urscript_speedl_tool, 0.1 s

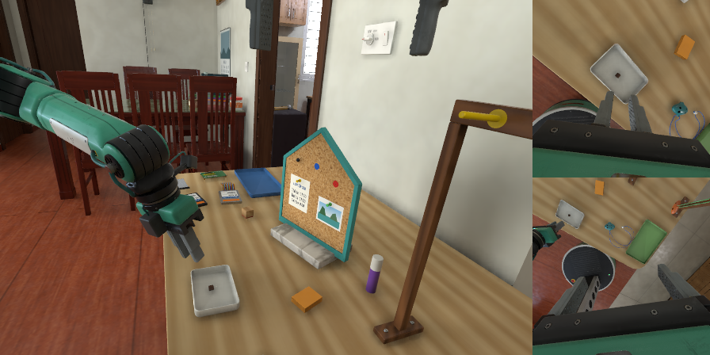R 47 -22 237, 0 100 0, 87 0 -50, 110. L -123 335 457, 33 94 12, 79 -20 -59, 24. Camera 446, 2 37 93, 100 -5 0

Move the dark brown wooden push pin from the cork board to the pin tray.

speedl(in_tool([0.000, 0.000, 0.000, 0.00, 0.00, 0.00]), a=5) # right
rq_move(0) # right
speedl(in_tool([-0.004, -0.003, -0.013, 0.00, 0.00, 0.00]), a=5) # left
rq_move(199) # left
